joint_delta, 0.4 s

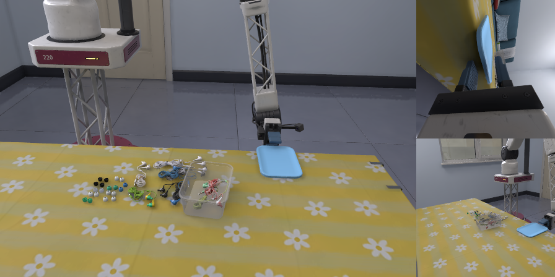R joints -78 49 48 70 79 -82 78, 363 748 4, 100 1 -9, 9 0 100, 36. Camera 1315 558 558, -87 -3 -49, -4 100 2

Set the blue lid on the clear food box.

R500499501501495501501464
